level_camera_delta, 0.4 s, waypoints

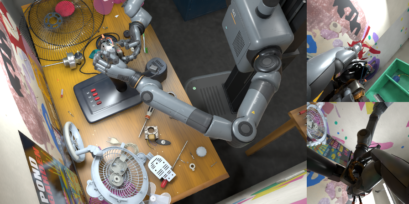R -100 1030 624, -79 -16 -59, 61 -24 -76, 77, tips 16 0 124, 28 94 127, 6 93 124, -13 41 61. L -127 972 604, -37 -1 93, 89 27 36, 0, tips 67 -95 79, 27 -81 104, 6 -85 111, -16 -79 105. Base. Camera 1384, 3 93 38, 100 -4 0

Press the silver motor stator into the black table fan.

R502501503503505497502t500498500i500498500m500503500r500500502 L500500500t500500500i500499500m500500500r500500501 B500500500
